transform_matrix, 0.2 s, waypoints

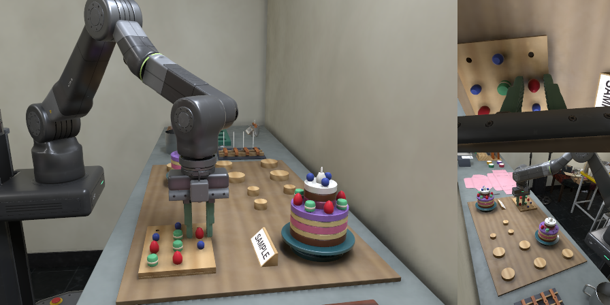R 464 -507 36, 0 0 -100, 100 -3 0, 28. Base. Camera 423 -1140 357, 15 96 -25, 99 -16 0
matrix: 0.028 1.000 -0.003 0.464 1.000 -0.028 -0.002 -0.507 -0.002 -0.003 -1.000 0.036; gripper: 0.028
base: 0.000 0.000 0.000

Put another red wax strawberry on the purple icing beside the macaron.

matrix: 0.028 1.000 -0.003 0.465 1.000 -0.028 -0.001 -0.507 -0.001 -0.003 -1.000 0.036; gripper: 0.012
